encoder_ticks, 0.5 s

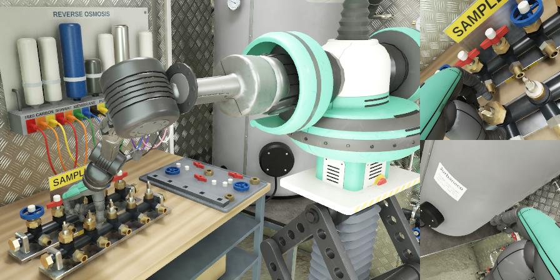R joints 66 118 -15 137 106 -94 58, 264 -354 486, -1 0 -100, 88 -48 -1, 96, tips 15 -12 123, 21 106 124, 4 106 125, -13 107 122, -28 104 102. L joints 61 102 -94 115 39 -32 67, 365 489 87, -1 0 -100, -94 -34 1, 29, tips 15 -16 124, 15 -77 125, 6 -44 74, -10 -40 66, -21 -39 60. Torso joints 335. Base. Camera -505 753 597, 77 -56 -32, -58 -81 1
2798,3391,1876,3606,3253,980,2708,96,15,-12,123,21,106,124,4,106,125,-13,107,122,-28,104,102,2744,3204,978,3352,2488,1687,2810,29,15,-16,124,15,-77,125,6,-44,74,-10,-40,66,-21,-39,60,335,0,0,2048

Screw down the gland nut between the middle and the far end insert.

2799,3391,1875,3606,3253,980,2708,96,15,-12,123,21,106,124,4,106,125,-13,107,122,-28,104,102,2786,3010,1011,3316,2536,1098,3459,29,15,-17,124,15,-77,125,7,-43,74,-10,-40,66,-21,-39,60,335,0,0,2048
